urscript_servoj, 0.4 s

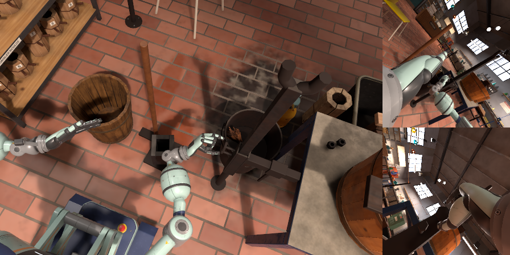R joints 61 27 -77 61 -48 -94 63, 717 -395 630, 22 -97 -7, 58 7 81, 39, tips 14 9 125, 15 83 126, 6 44 74, -10 40 66. L joints 98 64 -102 130 144 9 37, 469 47 801, -10 -100 0, -99 10 3, 28, tips 55 -104 75, 26 -140 101, 5 -154 102, -18 -145 97. Torso joints 14. Camera 291 -354 1719, 39 8 -92, 36 -93 7
servoj([1.0723, 0.4785, -1.3466, 1.0674, -0.8323, -1.6372, 1.0979]) # right
rq_move(151) # right
set_thumb([0.014, 0.009, 0.125]) # right
set_index([0.015, 0.083, 0.126]) # right
set_middle([0.006, 0.044, 0.074]) # right
set_ring([-0.010, 0.040, 0.066]) # right
servoj([1.7165, 1.1145, -1.7761, 2.2730, 2.5166, 0.1575, 0.6444]) # left
rq_move(180) # left
set_thumb([0.055, -0.104, 0.075]) # left
set_index([0.026, -0.140, 0.101]) # left
set_middle([0.005, -0.154, 0.102]) # left
set_ring([-0.018, -0.145, 0.097]) # left
set_torso([0.014])

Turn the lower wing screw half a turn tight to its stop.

servoj([1.0912, 0.5307, -1.3698, 1.1827, -0.6940, -1.5701, 0.8029]) # right
servoj([1.7144, 1.1147, -1.7752, 2.2731, 2.5155, 0.1578, 0.6444]) # left
rq_move(179) # left
set_index([0.027, -0.143, 0.098]) # left
